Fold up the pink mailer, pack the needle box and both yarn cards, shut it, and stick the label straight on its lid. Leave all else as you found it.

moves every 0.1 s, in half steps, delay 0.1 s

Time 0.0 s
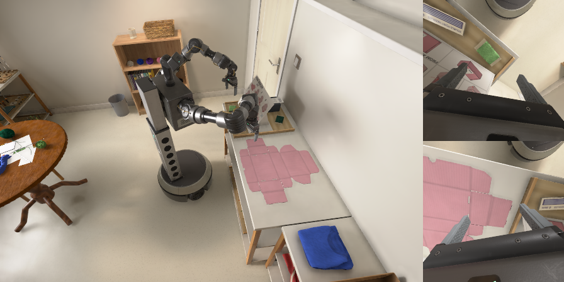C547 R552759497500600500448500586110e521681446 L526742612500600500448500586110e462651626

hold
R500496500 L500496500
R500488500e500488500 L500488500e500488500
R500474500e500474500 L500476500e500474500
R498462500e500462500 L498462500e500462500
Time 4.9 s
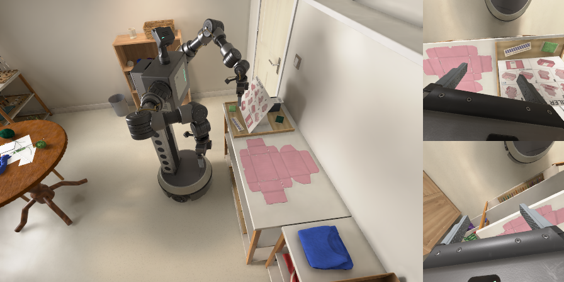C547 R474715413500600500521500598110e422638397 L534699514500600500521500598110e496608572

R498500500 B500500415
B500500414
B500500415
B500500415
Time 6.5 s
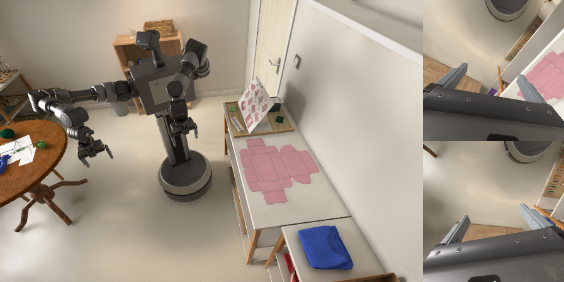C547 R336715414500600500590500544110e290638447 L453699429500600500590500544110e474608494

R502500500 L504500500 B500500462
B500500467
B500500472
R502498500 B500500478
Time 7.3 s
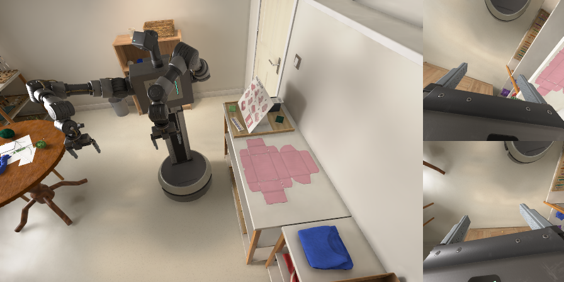C547 R316715426500600500596500529110e274638469 L433699424500600500596500529110e463608483

hold
hold
hold
hold
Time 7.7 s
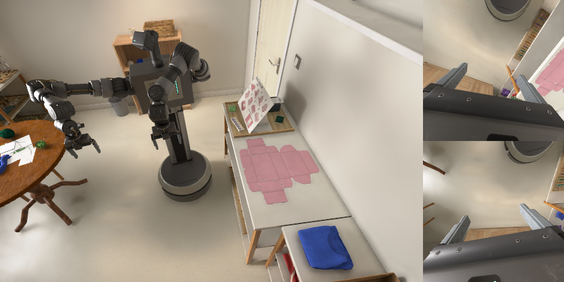C547 R316715426500600500596500529110e274638469 L433699424500600500596500529110e463608483

B504500500
B510500500
B517500501
B524500502
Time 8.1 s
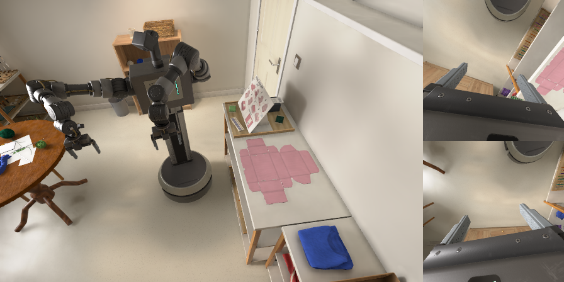C547 R317715424500600500596500529110e275638467 L434698422500600500596500529110e464608481

B531500502
B538500502
B544500502
B549500502
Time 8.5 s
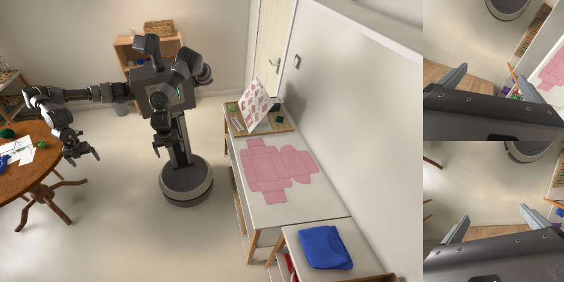C547 R321715412500600500595500530110e279638454 L438699410500600500595500530110e468608469

B554500503
B559500503
B562500503
B566500504
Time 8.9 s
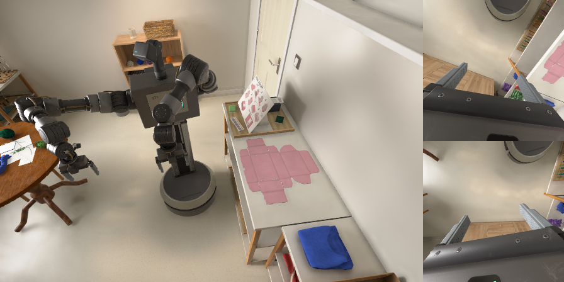C547 R330715385500600500595500530110e287638430 L447699384500600500595500530110e476608447

B569500504
B571500504
B572500504
B572500504
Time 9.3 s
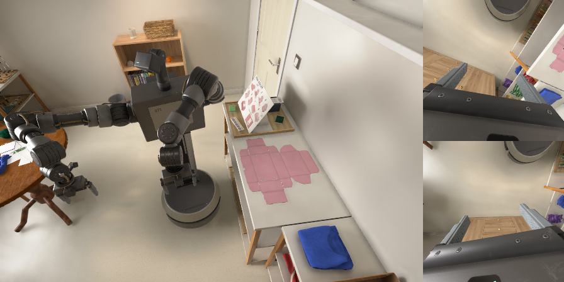C547 R341715356500600500595500531110e297638401 L458699356500600500595500531110e485608419

B571500504
B570500504
B569500503
B566500503
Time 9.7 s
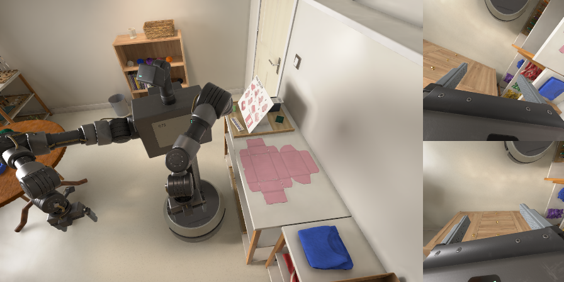C547 R352715325500600500595500532110e308638370 L470699326500600500595500532110e496608390

B563501504
B559501504
B554500501
B549500500
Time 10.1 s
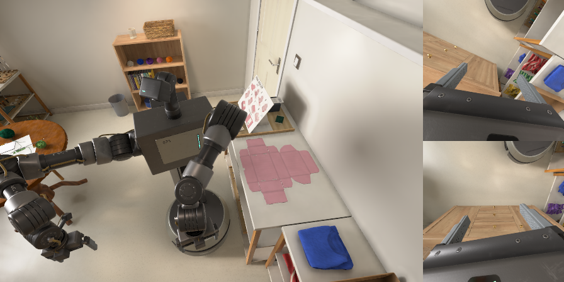C547 R363715298500600500594500534110e318638342 L480699301500600500594500534110e506608365

B543500502
B538500502
B532500501
B524500502
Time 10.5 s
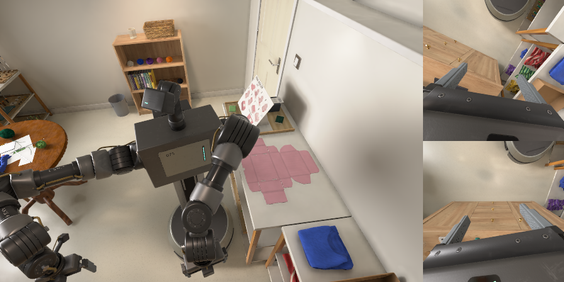C547 R369715281500600500594500534110e325638323 L487699284500600500594500534110e513608346

B517500501
B510500500
hold
hold
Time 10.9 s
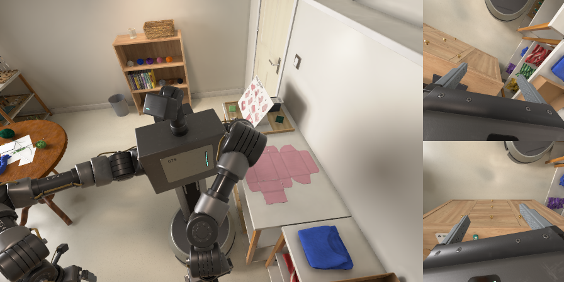C547 R372715274500600500594500534110e328638315 L489699278500600500594500534110e516608339

hold
hold
hold
hold
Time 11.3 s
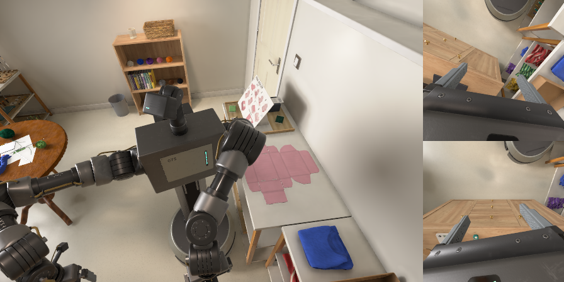C547 R372715275500600500594500534110e328638315 L489699278500600500594500534110e516608339

hold
hold
B500500501
B500500505
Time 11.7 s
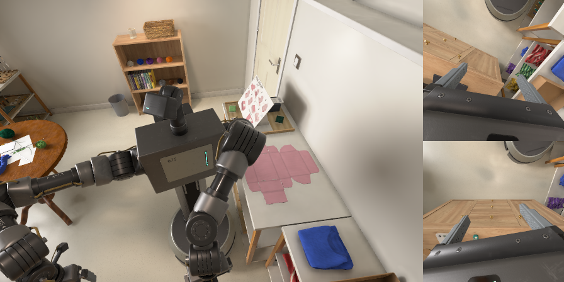C547 R371715275500600500594500534110e328638315 L489699278500600500594500534110e516608339

B500500512
B500500519
B500500527
R504498500 L504500500 B500500534
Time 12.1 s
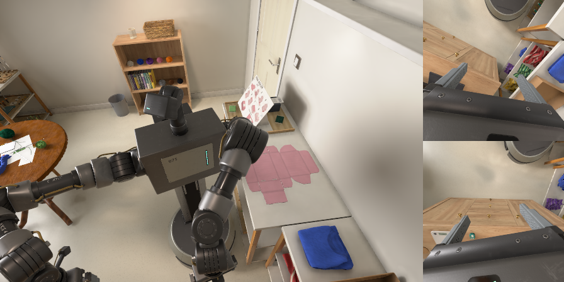C547 R377715271500600500593500538110e331638311 L494699280500600500593500538110e518608341

B500500541
B500500546
R502500500 L502500502 B500500552
R502500500 B500500558
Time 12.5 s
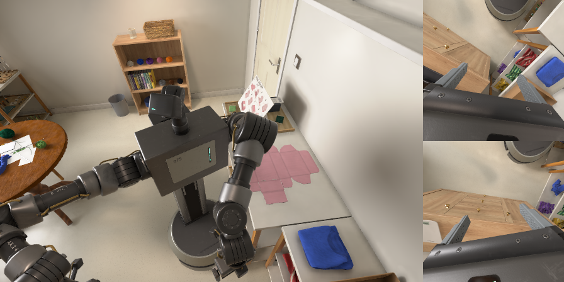C547 R395715262500600500587500550110e343638297 L511699286500600500587500550110e526608349

B500500563
B500500568
B500500572
R502498500 L502500502 B500500576
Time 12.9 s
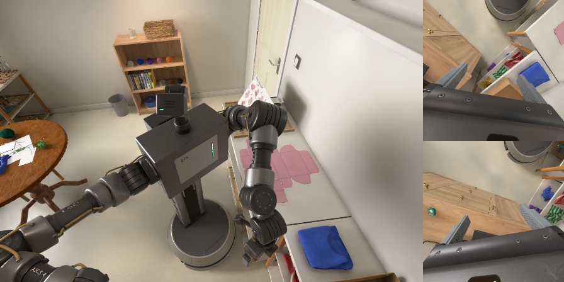C547 R421715254500600500577500563110e366637277 L530699297500600500577500564110e535608363

B500500578
B500500581
B500500583
B500500583
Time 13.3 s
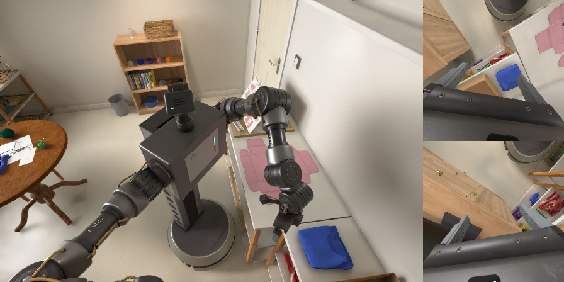C547 R463715250500600500557500582110e400637260 L557699321500600500557500582110e544608383

R500500502 B500500583
R500500502 L500498502 B500500583
B500500583
B500500581
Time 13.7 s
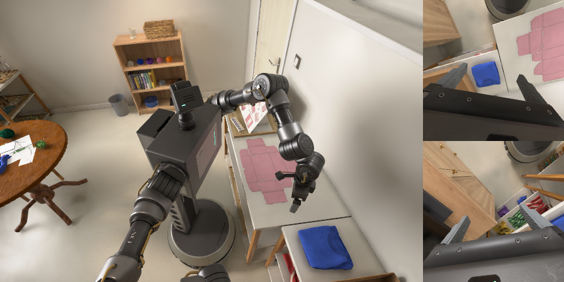C547 R502715257500600500535500594110e438637250 L575699349500600500535500594110e547608406

B500500577
B500500575
B500500572
B500500567
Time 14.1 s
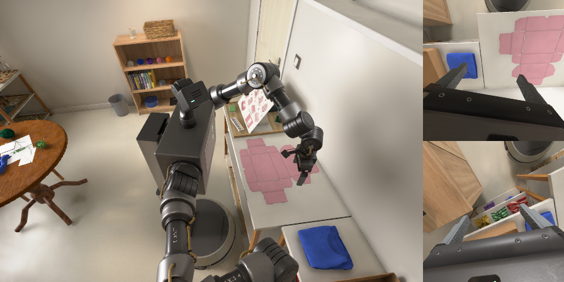C547 R536715273500600500512500599110e476637251 L586699379500600500512500599110e544608428

B500500562
B500500558
R498500500 L498500498 B500500551
B500500546
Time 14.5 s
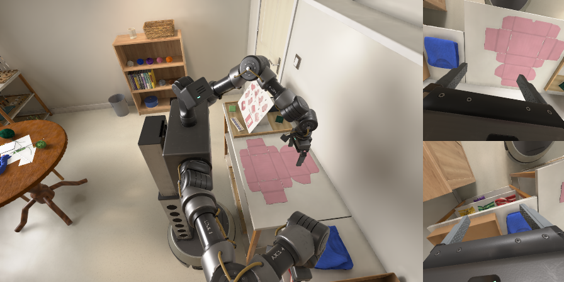C547 R557715288500600500496500600110e506637258 L588699401500600500496500600110e539608445

R498500498 B500500539
R498498498 B500500532
B500500526
B500500519
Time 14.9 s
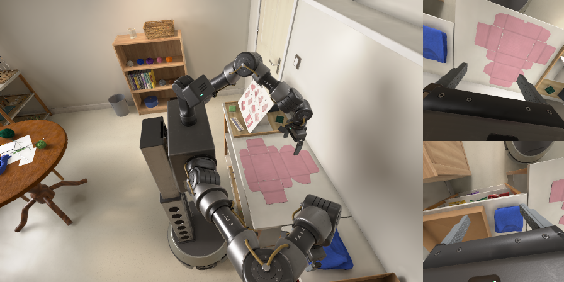C547 R572715302500600500482500598110e523637265 L588699419500600500482500598110e533608454

R498500500 L500500498 B500500511
R496500498
hold
L498498498
